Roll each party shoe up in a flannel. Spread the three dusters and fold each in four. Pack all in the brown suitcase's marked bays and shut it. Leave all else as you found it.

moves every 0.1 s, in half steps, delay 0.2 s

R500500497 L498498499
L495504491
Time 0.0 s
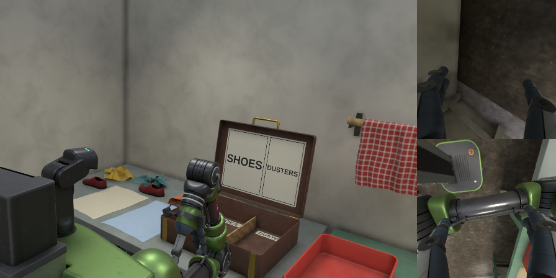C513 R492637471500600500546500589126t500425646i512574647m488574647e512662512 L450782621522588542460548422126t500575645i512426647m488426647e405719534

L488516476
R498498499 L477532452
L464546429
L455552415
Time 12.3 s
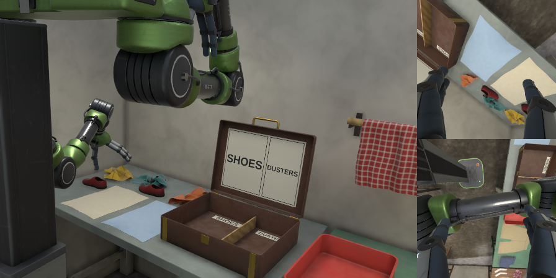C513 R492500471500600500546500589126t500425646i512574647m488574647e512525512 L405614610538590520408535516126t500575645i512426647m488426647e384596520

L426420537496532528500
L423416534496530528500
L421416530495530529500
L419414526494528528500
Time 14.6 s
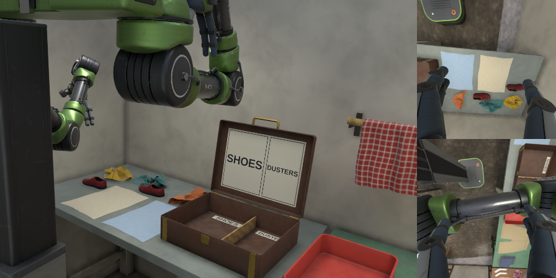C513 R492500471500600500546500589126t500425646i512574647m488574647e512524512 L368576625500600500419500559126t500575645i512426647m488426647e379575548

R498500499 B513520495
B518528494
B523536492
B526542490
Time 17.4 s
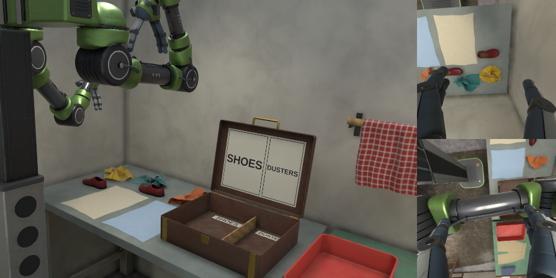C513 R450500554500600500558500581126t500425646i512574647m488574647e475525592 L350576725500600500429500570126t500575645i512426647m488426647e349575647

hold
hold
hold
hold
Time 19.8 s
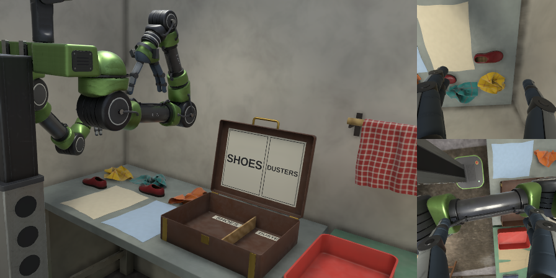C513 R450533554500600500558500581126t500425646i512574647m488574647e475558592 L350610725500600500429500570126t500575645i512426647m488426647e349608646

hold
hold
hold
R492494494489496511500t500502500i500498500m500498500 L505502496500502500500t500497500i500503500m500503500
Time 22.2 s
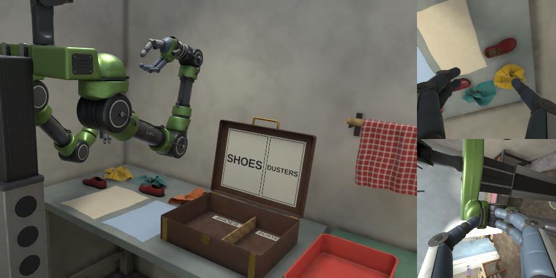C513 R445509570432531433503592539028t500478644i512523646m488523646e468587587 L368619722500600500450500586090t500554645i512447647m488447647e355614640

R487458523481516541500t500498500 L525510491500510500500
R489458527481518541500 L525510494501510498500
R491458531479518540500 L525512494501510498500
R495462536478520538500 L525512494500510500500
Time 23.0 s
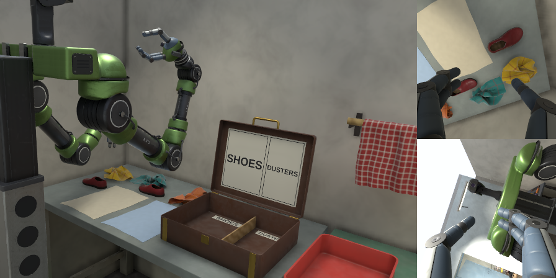C513 R442494583418479448464591519040t500471645i512528647m488528647e464599582 L376624720500600500461500592090t500554645i512447647m488447647e358616637

R510474553477526533500 L525512491500512500500
R513480555476528532500 L523512493501510498500
R516482558474528530500 L525510494501510498500
R519488560472528529500 L525510494500510500500
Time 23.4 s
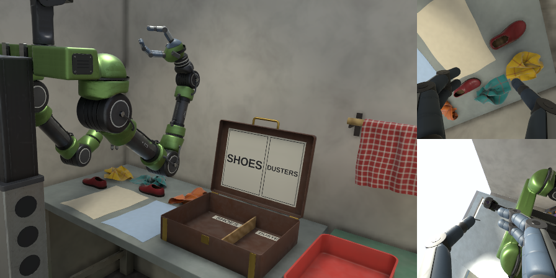C513 R444488592418456465449585513040t500471645i512528647m488528647e461604579 L381626719500600499468500595090t500554645i512447647m488447647e359617636

R521492562474528528500 L525510494500510500500
R524498564472530526500 L525510494502510501500
R525504565470530525500 L523510493502510501500
R527510566469530524500 L523510493500512500500
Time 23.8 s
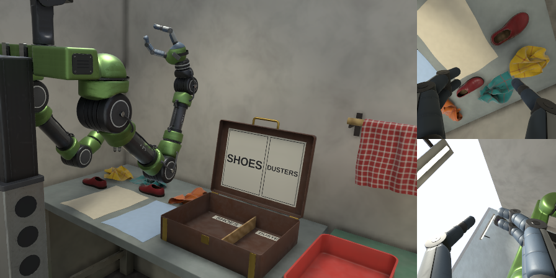C513 R447486604423438487436577510040t500471645i512528647m488528647e459608576 L385628718500600500473500596090t500554645i512447647m488447647e360618634

R527514566470530522500 L523510493500512500500
R530520566470530520500 L526512492501512498500
R531526567470530520500 L526512492501510498500
R534532564468530518500 L525512494500510500500
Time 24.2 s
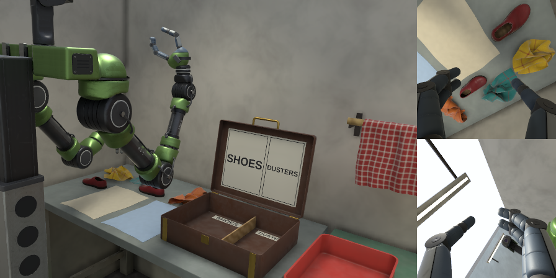C513 R452488617432427513428569509040t500471645i512528647m488528647e457613572 L389630718499600500480500598090t500554645i512447647m488447647e361618633

R532538563467530517500 L523510493500510500500
R534544561465530516500 L523510493500510500500
R535550560463530515500 L523510493500510500500
R534554557463530512500 L525510494500510500500
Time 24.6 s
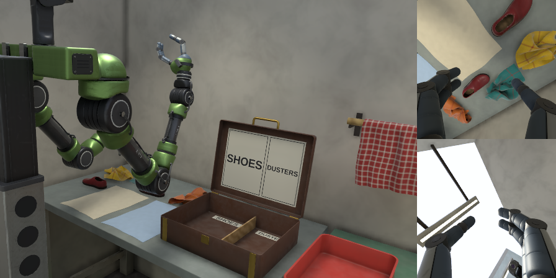C513 R458493629445426538423563510040t500471645i512528647m488528647e454617568 L394633717499600500486500599090t500554645i512447647m488447647e363619632

R534560554463530512500 L525510494500512500500
R534566551461528511500 L525512494501512498500
R533572548461526511500 L523512493500510500500
R531576544461526508500 L523512493500510500500
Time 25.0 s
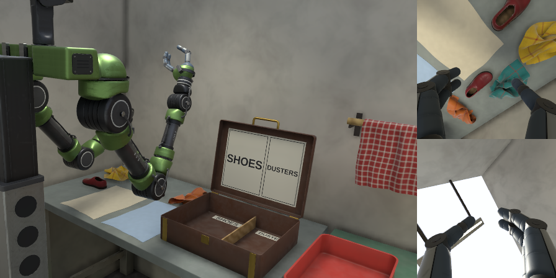C513 R465504641459433562420559511040t500471645i512528647m488528647e451621564 L398635716499600500493500600090t500554645i512447647m488447647e364619631

R532580540460526507500 L525510494500510500500
R530586536458526505500 L525510494501512498500
R530588530458524505500 L525510494501510498500
R526594525458522505500 L523510493500510500500
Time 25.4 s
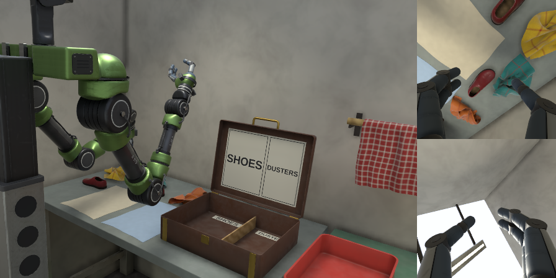C513 R471518649474449582418557510040t500471645i512528647m488528647e449625560 L402637716499600500499500600090t500554645i512447647m488447647e365619630

R525596520458520503500 L525510494500510500500
R525600514456520501500 L525510494500512500500
R523600510456520501500 L526510492500512500500
R519604505456518501500 L523510493500510500500
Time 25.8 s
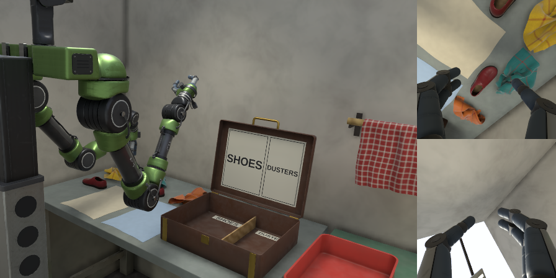C513 R476535655486471595418557506040t500471645i512528647m488528647e446628555 L407639715499600500505500600090t500554645i512447647m488447647e366619629

R517604498456518501500 L523510493500510500500
R515606491454516500500 L523512493501510498500
R513608487453514502500 L525512494501512498500
R509610482452512501500 L525512494500510500500
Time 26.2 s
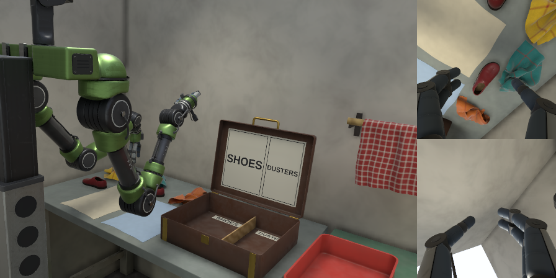C513 R480554656498497600418557500040t500471645i512528647m488528647e443631550 L411641714499600500512500599090t500554645i512447647m488447647e367619629

R507608475453510499500 L525510494500510500500
R504606468453510499500 L525510494500510500500
R501606463453508499500 L523512493500512500500
R497604458452508501500 L523512493500512500500
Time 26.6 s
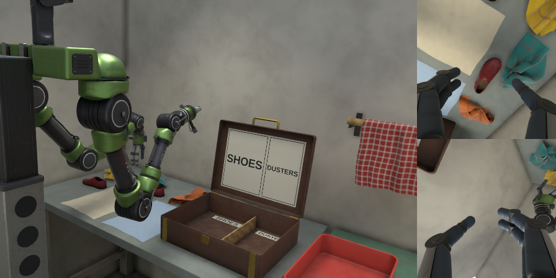C513 R482573653505525597418556490040t500471645i512528647m488528647e441634546 L415644713500600500518500598090t500554645i512447647m488447647e368619628

R495602454450506499500 L523510493501510498500
R493600447450504499500 L525510494501510498500
R492598441453502499500 L523512493500510500500
R487596435452502501500 L523512493500510500500
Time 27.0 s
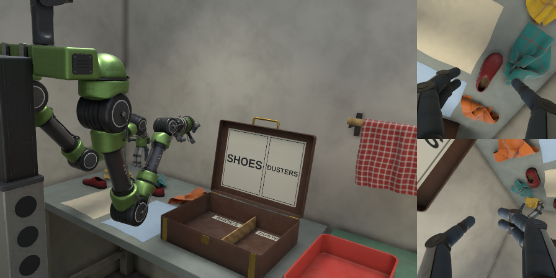C513 R482592645509551585417552478040t500471645i512528647m488528647e438636541 L420646712500600500524500597090t500554645i512447647m488447647e370619628

R485592431452500501500 L525510494500510500500
R482588428452498501500 L525512494500512500500
R480584424452498501500 L525512494500512500500
R478578420450496502500 L524512496501510498500
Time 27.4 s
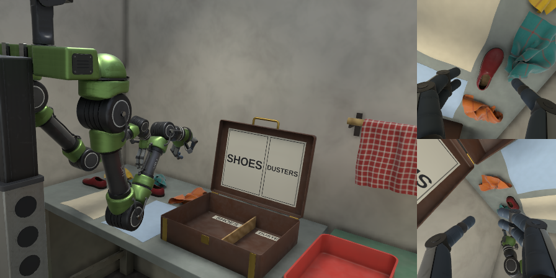C513 R480610634510573567417543465040t500471645i512528647m488528647e435638535 L424648712499600500530500595090t500554645i512447647m488447647e371618627

R476576416452496503500 L522510494501510498500
R474570412452494503500 L522510494500510500500
R473566408452492503500 L523510493500512500500
R469558406452490506500 L525510494500510500500
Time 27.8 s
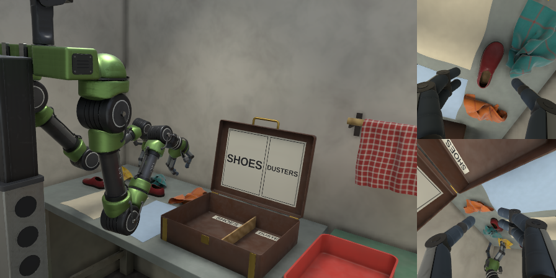C513 R476624620508589544418531452040t500471645i512528647m488528647e433639530 L428650711500600500537500593090t500554645i512447647m488447647e372618627

R468554404452490506500 L525510494500510500500
R466548403454490507500 L519508495500508500500
R468542407455490509500 L514508495500508500500
R477528434468492506500 L508504496
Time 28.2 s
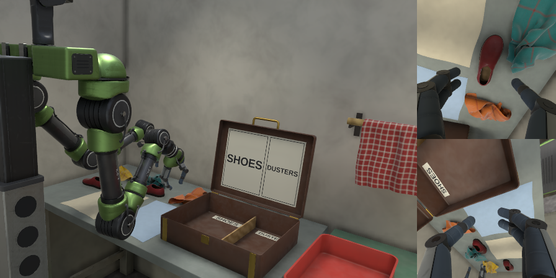C513 R471635603503598518420513441040t500471645i512528647m488528647e430640524 L433653710499600500542500591090t500554645i512447647m488447647e374617628

R487514465
hold
hold
hold
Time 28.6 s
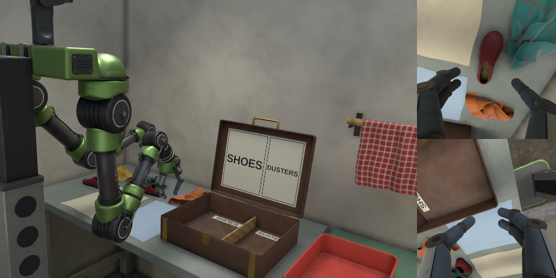C513 R468640592500600500422500437040t500471645i512528647m488528647e428641520 L434653710499600500545500589090t500554645i512447647m488447647e375616628

hold
hold
L496498499
R500496497
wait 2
R498500499
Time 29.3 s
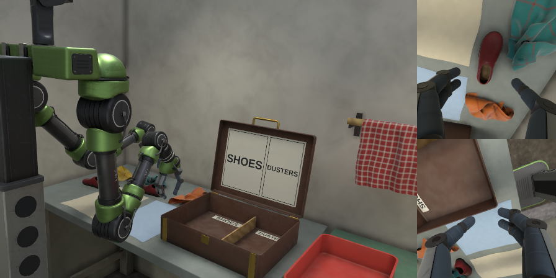C513 R468640592500600500422500437040t500471645i512528647m488528647e428641521 L434653710499600500545500589090t500554645i512447647m488447647e375616628

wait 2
L498512499t500495500i500505500m500505500
L498530499501502498500
L498554499t500499500i500501500m500501500
L498570499500504500500t500493500i500505500m500505500
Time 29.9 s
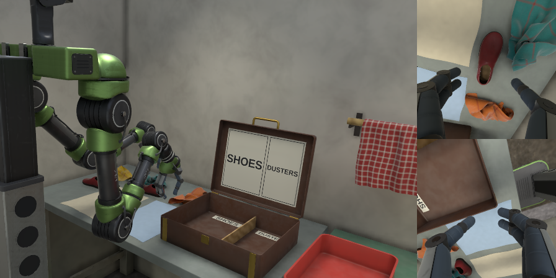C513 R468640592500600500422500437040t500471645i512528647m488528647e428641521 L434655710499600500545500589086t500552645i512449647m488449647e375617628

L498580499500504500500t500499500i500502500m500502500
L498582499500506500500i500502500m500502500
L500584497
L500580497501504498500
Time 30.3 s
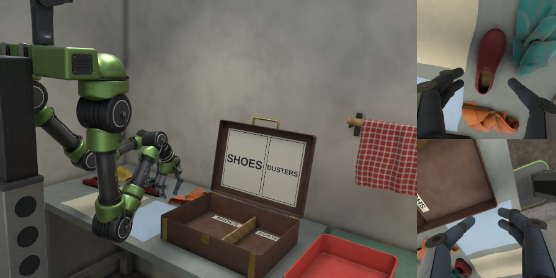C513 R468640592500600500422500437040t500471645i512528647m488528647e428641521 L434667710499600500547500588078t500547645i512452647m488452647e373618626

L500568497501504498500
L498552499
L498530499
L498514499
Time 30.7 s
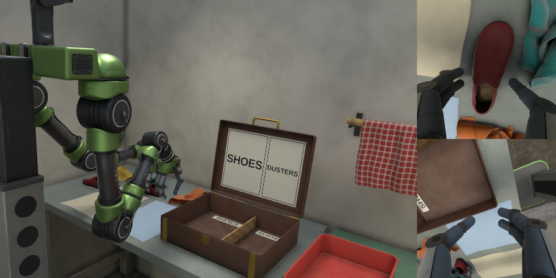C513 R468640592500600500422500437040t500471645i512528647m488528647e428641521 L434680710500600500549500587079t500549645i512452647m488452647e373618626

hold
hold
hold
Lt500495500i500504500m500504500
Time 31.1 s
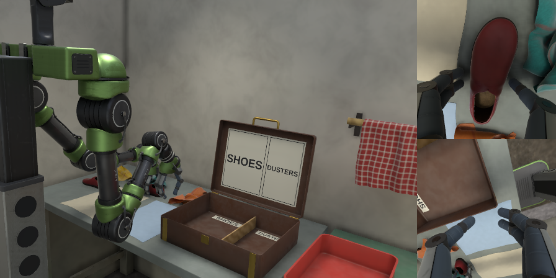C513 R468640592500600500422500437040t500471645i512528647m488528647e428641521 L434683710500600500550500587079t500549645i512452647m488452647e373618626

Lt500488500i500512500m500512500
Lt500488500i500512500m500512500
Lt500488500i500512500m500512500
Lt500488500i500512500m500512500
Lt500499500i500501500m500501500
Lt500496499i500502499m500502499
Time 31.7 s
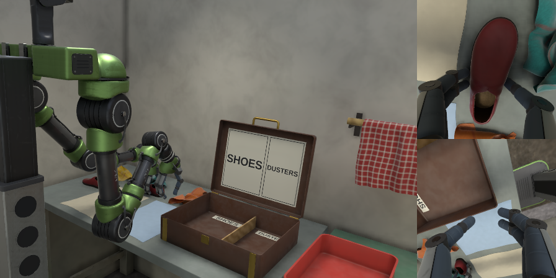C513 R468640592500600500422500437040t500471645i512528647m488528647e428641521 L434683710500600500550500587057t500537645i512463647m488463647e373618626

Lt500492498i500505499m500505499
Lt500489498i500508499m500507499
Li500508499
Lt500489498i500510498m500510498
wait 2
Lt500489498m500509499
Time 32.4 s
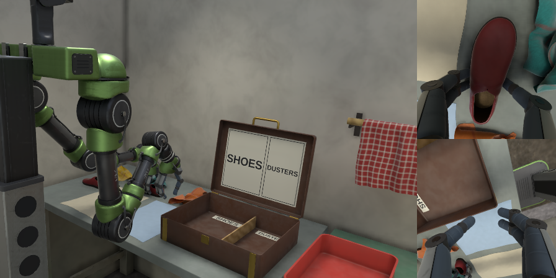C513 R468640592500600500422500437040t500471645i512528647m488528647e428641521 L434683710500600500550500587051t500534645i512466647m488466647e373618626

hold
hold
L500480497
L499462494
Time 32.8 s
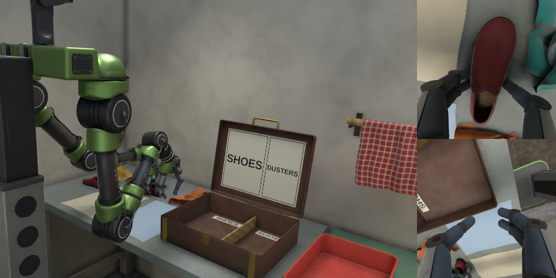C513 R468640592500600500422500437040t500471645i512528647m488528647e428641521 L434683710500600500550500587049t500533645i512467646m488467646e373618626

L501438486
L501426473498498499500
L505432451
L507448429
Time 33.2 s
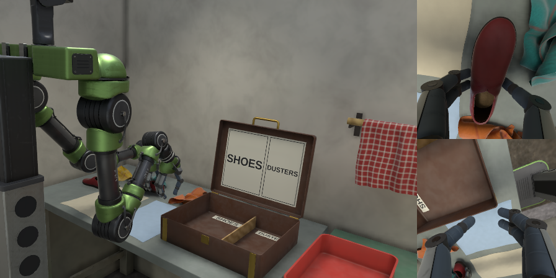C513 R468640592500600500422500437040t500471645i512528647m488528647e428641521 L434677709500600500550500587049t500533645i512467646m488467646e372619625

L510468412
L512478406500502500500
L512486406
L511488405
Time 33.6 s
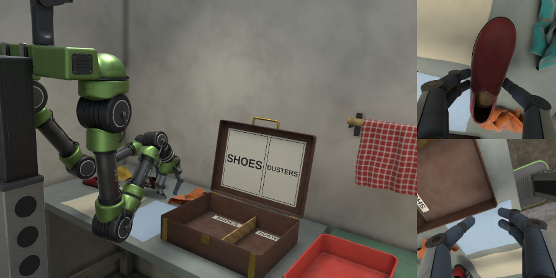C513 R467640592500600500422500437040t500471645i512528647m488528647e428641521 L436668697501600500549500587049t500533645i512467646m488467646e371624618

R498498499 L512488403499502502500
L512488403
L512490403
L511492405
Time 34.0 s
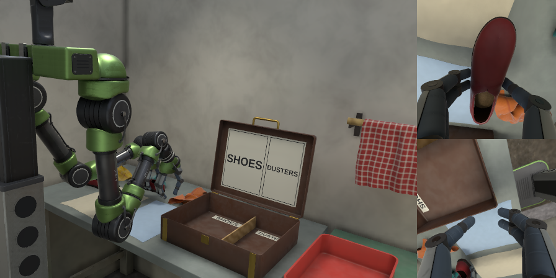C513 R468640592500600500422500437040t500471645i512528647m488528647e428641521 L438667681501600500550500587049t500533645i512467646m488467646e368630609

L511498405
L508502405
L506510404
L503516404
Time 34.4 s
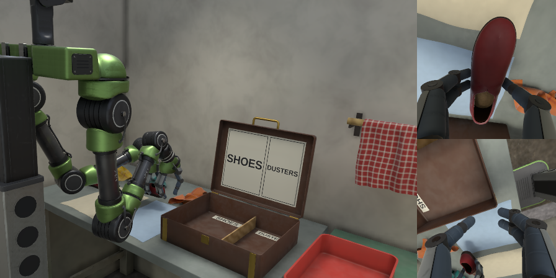C513 R468640592500600500422500437040t500471645i512528647m488528647e428640521 L440666664500600500550500587049t500533645i512467646m488467646e365633600

L503520404
L502522406
L502522406
L503522408
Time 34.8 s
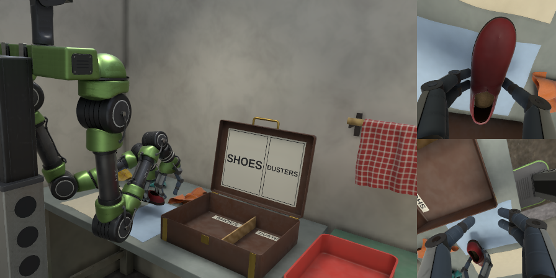C513 R468640592500600500422500437040t500471645i512528647m488528647e428640521 L441669648500600500550500587049t500533645i512467646m488467646e361636592

L503518421
L501514440
L500508464
hold
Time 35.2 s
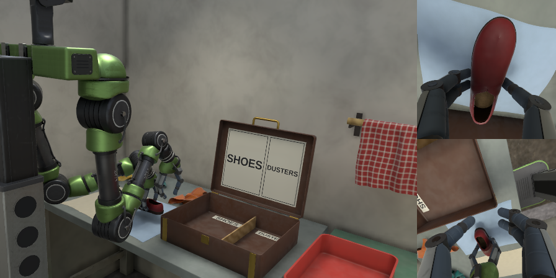C513 R468640592500600500422500437040t500471645i512528647m488528647e428640521 L442672633500600500550500587049t500533645i512467646m488467646e356638586

hold
hold
L500504500
L501510498
L501520498
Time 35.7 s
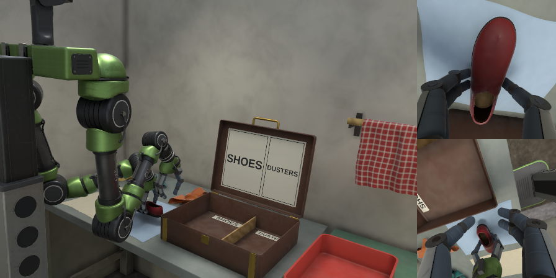C513 R468640592500600500422500437040t500471645i512528647m488528647e428640521 L442674630500600500550500587049t500533645i512467646m488467646e355639585

L501528498
L501532498
L501534498
L502528497
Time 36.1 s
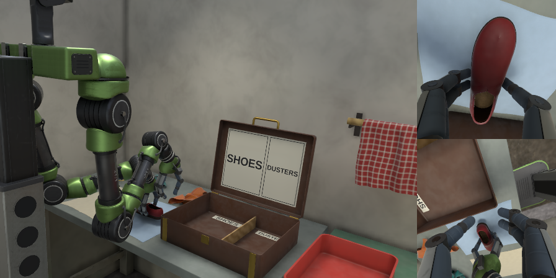C513 R468640592500600500422500437040t500471645i512528647m488528647e428640521 L442677630500600500550500587049t500533645i512467646m488467646e354639585

L501522498
hold
L498504499
hold
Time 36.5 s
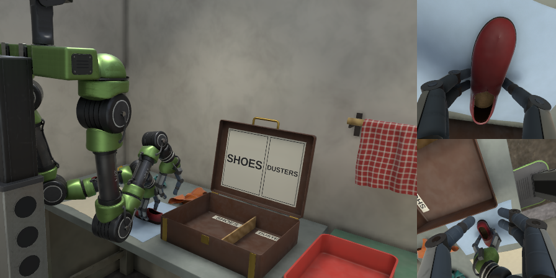C513 R468640592500600500422500437040t500471645i512528647m488528647e428640521 L443682630500600500550500587049t500533645i512467646m488467646e354639585

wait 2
Lt500495499i500504499m500504499
Lt500499500i500501500m500501500
Lt500502500i500498500m500498500
Lt500503500i500497500m500497500
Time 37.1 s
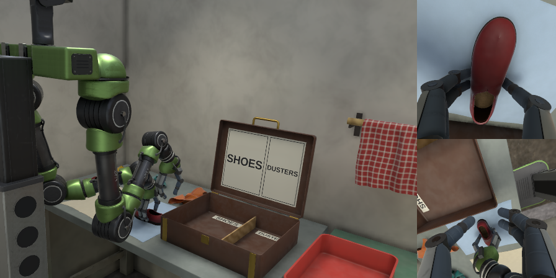C513 R468640592500600500422500437040t500471645i512528647m488528647e428640521 L443683630500600500550500587049t500533645i512467646m488467646e354639584

Lt500504500i500496500m500496500
Lt500508500i500492500m500492500
Lt500511500i500490500m500490500
hold
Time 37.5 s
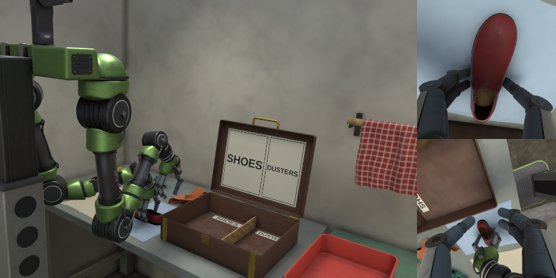C513 R468640592500600500422500437040t500471645i512528647m488528647e428640521 L443683630500600500550500587055t500536645i512464646m488464646e354639584

hold
hold
hold
hold
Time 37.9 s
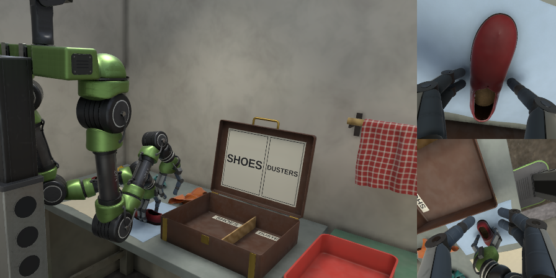C513 R468640592500600500422500437040t500471645i512528647m488528647e428640521 L443683630500600500550500587075t500546645i512455646m488455646e354639584

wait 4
R487506497500496500500 L498484499
R471516498500494500500 L497468500500502500500
R451528498500488500500 L494446498501504498500
R437536499500486500500 L487432497
R429540503500482500500 L467434490500504500500
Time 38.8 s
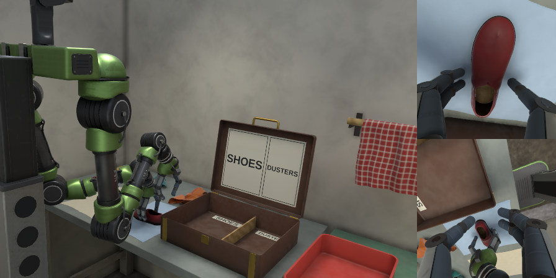C513 R465641592500600500424500435040t500471645i512528647m488528647e428641519 L443680630500600500551500586075t500546645i512454646m488455646e354639585

R425540508500482500500 L449446484500506500500
R423538511500482500500 L433466476
R423538514500482500500 L424480471500506500500
R427542512500482500500 L419490470500506500500
